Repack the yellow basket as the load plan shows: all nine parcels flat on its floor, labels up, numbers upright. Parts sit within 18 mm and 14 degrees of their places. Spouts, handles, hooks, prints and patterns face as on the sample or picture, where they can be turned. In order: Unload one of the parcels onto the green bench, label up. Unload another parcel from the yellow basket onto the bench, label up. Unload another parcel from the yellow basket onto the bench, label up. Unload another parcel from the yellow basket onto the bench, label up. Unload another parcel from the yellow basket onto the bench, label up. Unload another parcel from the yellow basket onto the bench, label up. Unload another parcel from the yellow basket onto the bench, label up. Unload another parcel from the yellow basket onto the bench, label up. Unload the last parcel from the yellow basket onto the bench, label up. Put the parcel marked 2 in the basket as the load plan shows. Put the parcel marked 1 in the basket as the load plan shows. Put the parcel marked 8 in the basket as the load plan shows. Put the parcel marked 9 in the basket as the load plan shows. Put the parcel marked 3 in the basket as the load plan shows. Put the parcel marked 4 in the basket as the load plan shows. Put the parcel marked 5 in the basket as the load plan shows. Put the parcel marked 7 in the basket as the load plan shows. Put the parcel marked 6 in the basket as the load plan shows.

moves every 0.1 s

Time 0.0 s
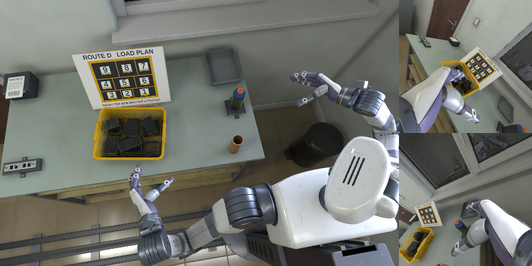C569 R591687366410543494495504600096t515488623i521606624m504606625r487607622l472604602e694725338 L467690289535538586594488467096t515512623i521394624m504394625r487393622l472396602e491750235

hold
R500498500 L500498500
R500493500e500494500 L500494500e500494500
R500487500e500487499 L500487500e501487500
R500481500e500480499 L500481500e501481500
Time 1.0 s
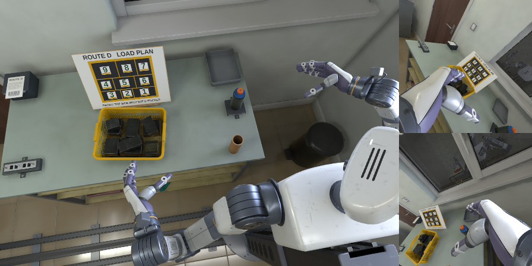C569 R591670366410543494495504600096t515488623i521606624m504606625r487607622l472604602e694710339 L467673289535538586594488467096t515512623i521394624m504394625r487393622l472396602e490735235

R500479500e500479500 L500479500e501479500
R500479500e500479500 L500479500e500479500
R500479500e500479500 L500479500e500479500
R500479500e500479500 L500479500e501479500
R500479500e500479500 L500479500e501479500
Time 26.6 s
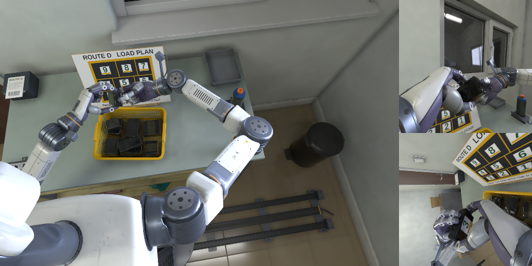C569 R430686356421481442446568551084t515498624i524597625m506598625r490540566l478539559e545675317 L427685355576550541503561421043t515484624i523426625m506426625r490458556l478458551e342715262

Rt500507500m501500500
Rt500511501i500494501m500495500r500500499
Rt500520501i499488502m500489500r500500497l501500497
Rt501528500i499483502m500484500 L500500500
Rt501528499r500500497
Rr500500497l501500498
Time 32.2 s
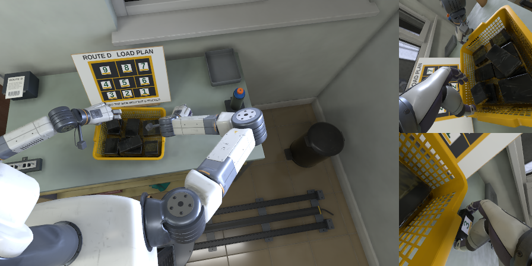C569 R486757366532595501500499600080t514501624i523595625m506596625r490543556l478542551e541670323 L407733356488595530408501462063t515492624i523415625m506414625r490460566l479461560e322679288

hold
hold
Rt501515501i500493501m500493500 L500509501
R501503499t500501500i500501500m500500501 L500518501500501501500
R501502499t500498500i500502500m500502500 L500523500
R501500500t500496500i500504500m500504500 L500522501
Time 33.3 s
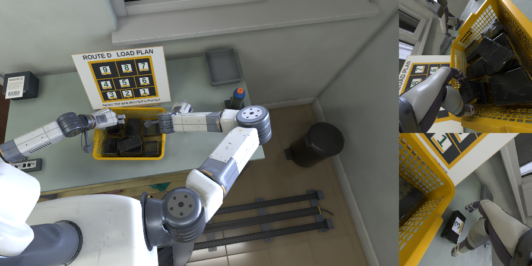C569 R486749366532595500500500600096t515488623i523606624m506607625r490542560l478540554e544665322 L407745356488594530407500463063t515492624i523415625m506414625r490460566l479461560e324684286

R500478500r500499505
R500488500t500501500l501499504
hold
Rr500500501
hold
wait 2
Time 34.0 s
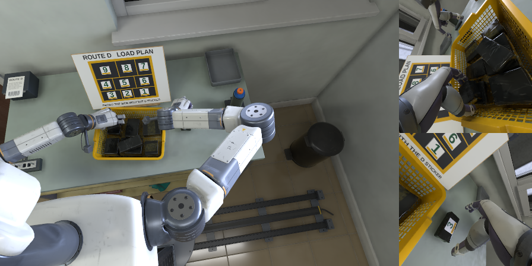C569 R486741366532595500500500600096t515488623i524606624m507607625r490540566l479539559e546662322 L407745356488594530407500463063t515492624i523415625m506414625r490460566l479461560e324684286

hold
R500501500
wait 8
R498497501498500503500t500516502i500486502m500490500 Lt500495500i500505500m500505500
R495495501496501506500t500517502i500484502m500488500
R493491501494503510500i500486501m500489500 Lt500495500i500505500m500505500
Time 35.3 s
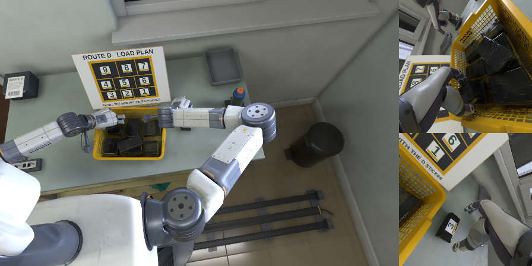C569 R485740366528596497501503600082t515500624i524594626m507598625r490540566l479539559e547661321 L407745356488594530407500463056t515489624i523418625m506418625r490460566l479461560e324684286

R491489501493504512500t500505500i500497500m500490500 Lt500496500i500505500m500505500
R490487501492504513500t500502500i500498500m500495500 Lt500496500i500505500m500505500
R490488501491503514500m500496500 Lt500496500i500505500m500505500
R489488502491503515500t500506500i500499500m500501500 L500501500t500499500i501500500m501500500
R490488502491504515500t501500500i500499500m500498500e506492496 Lt501490499i500503500m500503499r500500499l500500499
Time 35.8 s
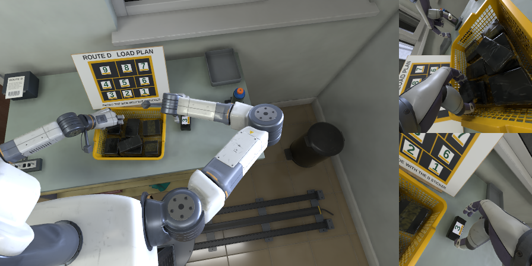C569 R479734366504598481504519598068t515506625i524589626m506590625r490540566l479539559e550659319 L407745356488594531407500463049t515487625i524423625m506423625r490460566l479461560e324685286

R490488502491504514500t500505500m500497500 Lt502479497i499508499m500508498r500500497l501500497
R490488501491504514500t500497500m500498500 L500499500t502473495i499512498m499512497
R490489501491504514500 L500489500t502475495i499513498r500500497l501499497
R490489501491504514500 L501476501499500498500t502474494i499515497m500514496r500500497l501499497
R490489501491504514500 L503467501499497493500
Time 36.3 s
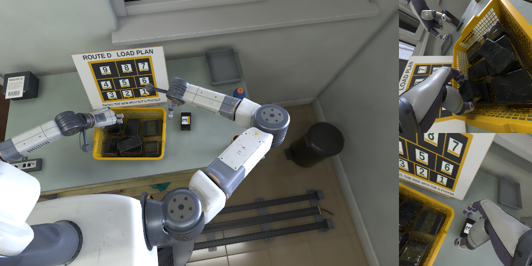C569 R472728366478591466504536593068t515506625i524589626m506588625r490540566l479539559e553656317 L407741356488595530407500463046t515484624i524423625m506423625r490460562l479460556e324683287

R489489501491504514500 L505465501499494488500r500500497l500500498
R489488501491504514500 L506471500498492485500l500500498
R489489501491504514500 L507479500497492483500m499513497r500499497l500500498
R490489501491504514500 L507484500497492483500
R490490501491504514500 L507484500498491483500r500499498l500499498
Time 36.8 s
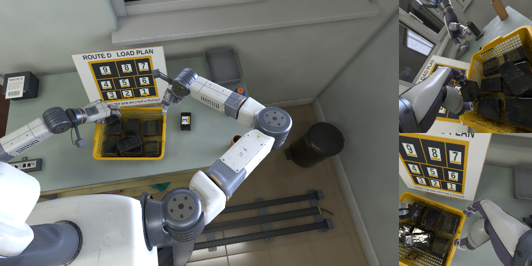C569 R466721366454576454500552586068t515505625i524589626m506588625r490540566l479539559e554658316 L411727356510596526416523451046t515484624i524424625m507423625r490459558l479460553e320682282

R490490500492504514500 L507485499498491483500
R489490500492504514500 L507485499498492483500
R489490500491504515500 L507485500498491483500r499499499l500499499
R489490501491503515500e499504500 L507484500498491483500
R489490501491504514500e499504500 L507485499498492482500
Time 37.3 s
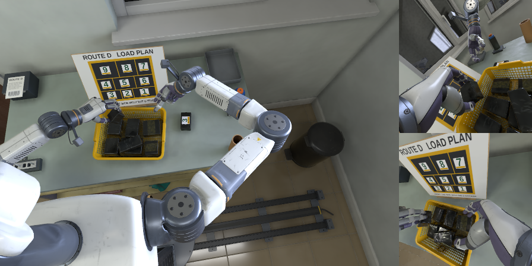C569 R459715365433553447490564576068t515505625i524589626m506588625r490540566l479539559e554661315 L416719356535590527436544437046t515484624i524424625m506423625r490458556l478459551e319688276

R489490501491504514500 L507485499498492483500
R489490500491504514500 L507485499498491483500
R489491499491504514500 L508485499498491482500
R489491499491504514500 L508486499498491482500
R488490500491504514500 L509486499498492483500
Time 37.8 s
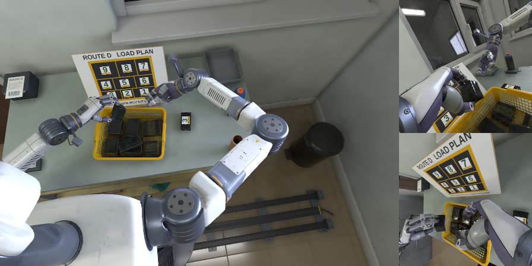C569 R453709365419525446478572566068t515505625i524589626m506588625r490540566l479539559e553666314 L420710355558576531463558427046t515484624i524424625m506423625r490458556l478458551e324699267

R488490500492504514500 L508486499498492483500
R487491499491504514500 L508486499498491483500
R483492496492503513500 L508486499498491483500
R479492493493503512500 L509486498498492484500
R478494490496502507500 L507489499498493487500
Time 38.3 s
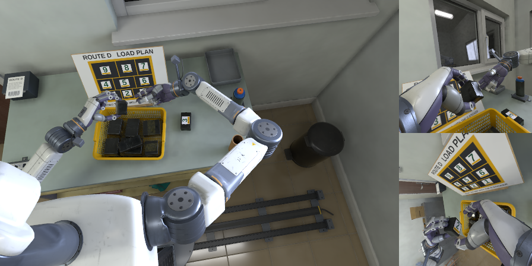C569 R444703364413497450464574557068t515505625i524589626m506588625r490540566l479539559e551673313 L425702355573556538493562422046t515484624i524424625m506423625r490458556l478458551e338714257

R481497490498501503500 L504493499499495491500
R488499494 L502496500500497495500
L501499500500499498500
R500500500
L500500500
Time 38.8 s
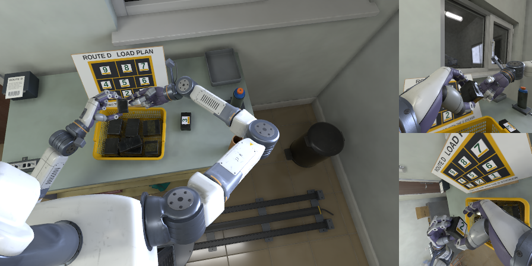C569 R439702361413494451463574556068t515505625i524589626m506588625r490540566l479539559e550674314 L427699355576550541503561421046t515484624i524424625m506423625r490458556l478458551e345718253

hold
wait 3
R500500500 L500500499
hold
hold
hold
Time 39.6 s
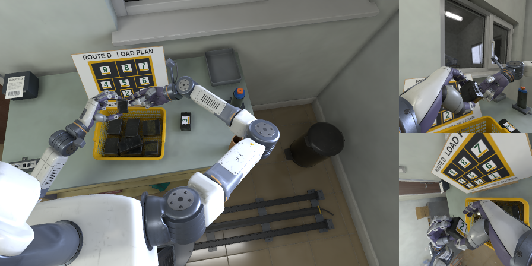C569 R439702361413494451463574556068t515505625i524589626m506588625r490540566l479539559e550674314 L427699355576550541503561421046t515484624i524424625m506423625r490458556l478458551e344718253

R492501494499500502500t500504500i500497500m500495500
R484501489499500504500e495505502
R483501489499499504500t500504500m500495500
R487500493500500503500t500504500i500497500m500495500
R493500496t500504500m500495500
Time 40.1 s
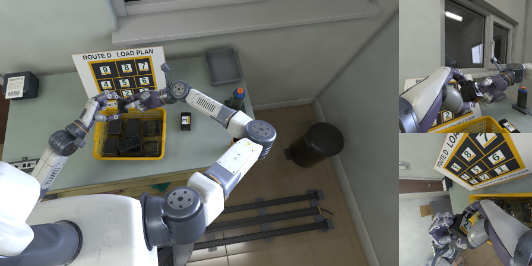C569 R434702358414489450459573555060t515509625i524586626m506583626r490540566l479539559e548676314 L426699355576550541503561421046t515484624i524424625m506423625r490458556l478458551e344718253

Rt500504500i500497500m500495500
Rt500504500i500496500m500495500
Rt500504500m500495500
Rt500504500i500496500m500499500
Rt500504500i500495500
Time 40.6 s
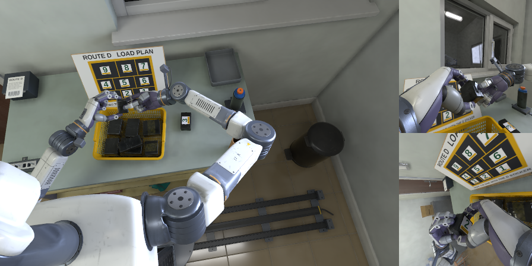C569 R433702357414489451459572555048t515515625i524580626m506577626r490540566l479539559e548677314 L427699355576550541503561421046t516484624i524424625m506423625r490458556l478458551e344718253

R500499500t500499500i500494500
Ri500494500
Rt500506499i500497499m500496499
Rt501517497i499493498m500492497r500500498l500501498
Rt502526494i499488497m500488496r500500497l501500497
Rt502526494i499486497m499487496l501500497
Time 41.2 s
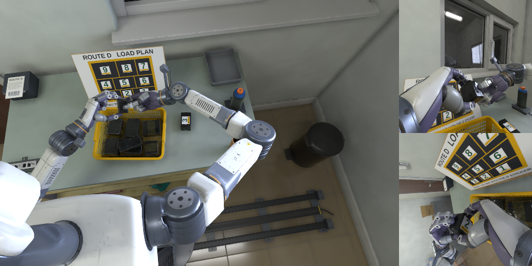C569 R432702357414489451459572555043t515518624i524576625m507576625r490540563l479539557e548677314 L427699355576550541503561421046t516484624i524424625m506423625r490458556l478458551e344718253

Ri499485497m499486496r500500497l501500497 Lt501480496i499511498m500510498r500499500
R500499500r500500497 L500499500t500493499i500504499m500503499
R500498500l500500498 L499497500t500501500i500499500m500499500r500501500
R500497500t502526494m500487497r500500497l500500498 L499497500t500503500i500497500m500497500r500501500
R502497501 L498496499t500504500i500495500m500495500
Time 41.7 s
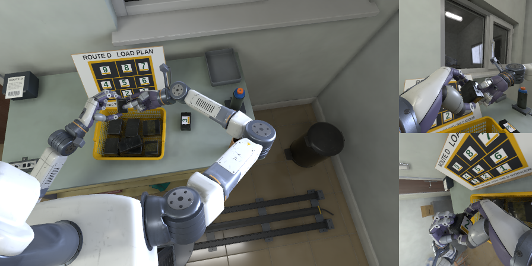C569 R432701357414489451459572556043t515517624i524576625m506576625r491540559l479539554e548676314 L426698355576550541503561421051t516487624i524421625m507421625r490458556l478458551e344718253

R511500506501499499500i498486498r500501497l500501498 L492493495t500516500i500483500m500483500r500500503l501502502
R519503511502498497500 L486491492498499502500t500519499i499483500m500480500r500501504l500502505
R521508513506497492500 L494502493495497507500t500515500i499487500m499485500r500501508l500501504
R519510512510495488500t503526494r499501499l500501499 L506515497492495512500t500506500i500493500l500501506
R518511512512494486500 L514522501490493514500i500497500
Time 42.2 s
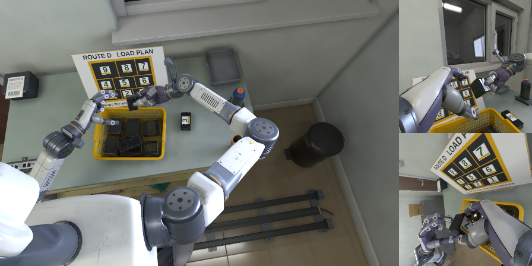C569 R441704362416505446465571561043t515517624i523576626m507576625r490541557l479541552e549673315 L424701352567562541500555416090t515506625i524401625m506401625r490460564l478461557e346719252

R518511512512494485500 L516523503490493515500r500500502l501500504
R517512511512494485500r500501499l500501499 L517524502490493515500l501500502
R515511510513494485500 L516524502490493515500r500500501
R515511509513494485500e500485506 L516524502489493515500e530505516
R515511510512495486500e500485506 L516524502489493515500e522500521
